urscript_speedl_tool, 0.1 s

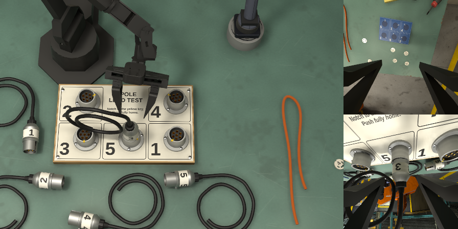R -54 1287 553, -12 66 -74, 99 2 -15, 56. L 723 1122 450, -5 100 2, 100 5 4, 66. Camera 1405, 3 92 39, 100 -3 0

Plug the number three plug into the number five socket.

speedl(in_tool([0.018, -0.002, -0.152, -0.01, 0.79, 0.03]), a=5) # right
rq_move(38) # right
speedl(in_tool([0.000, 0.000, 0.000, 0.00, 0.00, 0.00]), a=5) # left
rq_move(0) # left
